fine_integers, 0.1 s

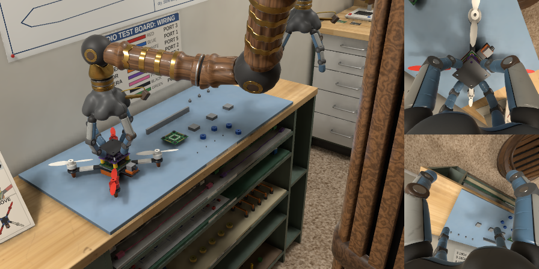R 602 -353 1061, 0 0 -100, 0 100 0, 195, tips 0 -110 179, 109 0 179, 0 109 179, -109 0 179. L 604 370 964, 0 0 -100, -92 -40 0, 64, tips 0 41 179, 42 0 179, 0 -43 178, -42 0 179. Base. Camera -449 736 1598, 73 -47 -49, -55 -83 -3
60190,-35349,106085,-4,-31394,-17,19540,0,-10958,17893,10938,2,17899,0,10939,17899,-10938,2,17899,60431,37048,96385,26208,-17247,31,6420,0,4126,17889,4201,-9,17853,47,-4254,17822,-4177,-6,17857,0,0,0

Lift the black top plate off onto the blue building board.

60193,-35359,106076,-5,-31401,-13,19540,0,-10956,17894,10935,2,17900,0,10935,17900,-10935,2,17900,60421,37028,96795,26206,-17247,29,4934,0,3732,17771,3708,-9,17667,36,-3774,17665,-3623,-1,17669,-8,6,0
